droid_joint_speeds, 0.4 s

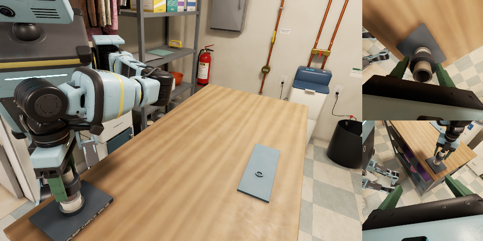R joints 85 61 -16 120 -58 90 -48, 401 -232 1111, 7 76 -64, 93 18 31, 110. L joints 119 17 -79 85 -93 101 142, 539 51 948, 1 0 -100, 96 -28 1, 68. Torso joints 369. Base. Camera 971 118 1328, -78 40 -49, 43 90 5

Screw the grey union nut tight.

[0.00, 0.00, 0.00, 0.00, 0.00, 0.00, 0.00, 0.00, 0.00, 0.00, 0.00, 0.00, 0.00, 0.00, 0.01, 0.41, 0.000, 0.000, 0.000, 0.000]
